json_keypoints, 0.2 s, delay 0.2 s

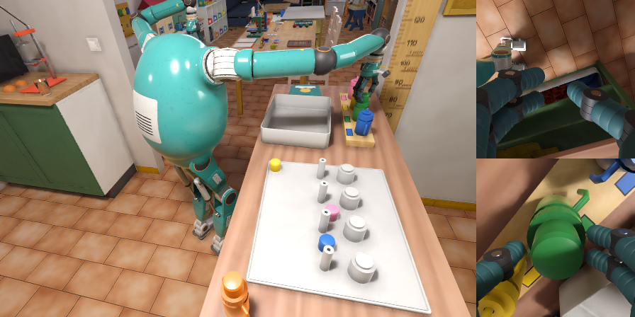R 529 -562 971, -2 0 -100, -96 27 2, 52, tips 0 -35 145, 12 34 147, -12 34 146. L 333 329 1097, -1 0 -100, 100 8 -1, 19, tips 0 19 145, 12 -17 147, -12 -17 147. Base. Camera -602 -912 1475, 55 57 -61, 69 -73 -6
{"right": {"points": [531.1, -561.9, 1091.0, 563.3, -571.3, 970.3, 494.5, -551.9, 971.6], "thumb": [0.0, -34.9, 145.5], "index": [11.5, 33.9, 146.5], "middle": [-11.5, 33.6, 146.4]}, "left": {"points": [334.3, 329.1, 1217.3, 352.1, 330.3, 1097.1, 313.4, 327.0, 1097.6], "thumb": [0.0, 18.7, 145.4], "index": [11.5, -17.2, 146.7], "middle": [-11.5, -17.2, 146.7]}, "base": [0.0, 0.0, 0.000]}

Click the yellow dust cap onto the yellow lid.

{"right": {"points": [531.0, -561.6, 1098.8, 565.8, -571.8, 978.1, 491.7, -550.8, 979.6], "thumb": [0.0, -38.0, 145.5], "index": [11.5, 36.9, 146.5], "middle": [-11.5, 36.6, 146.4]}, "left": {"points": [334.3, 329.1, 1217.1, 351.9, 330.2, 1096.9, 313.7, 327.0, 1097.4], "thumb": [0.0, 18.8, 145.4], "index": [11.5, -17.3, 146.7], "middle": [-11.5, -16.4, 146.8]}, "base": [-0.1, -0.1, 0.000]}
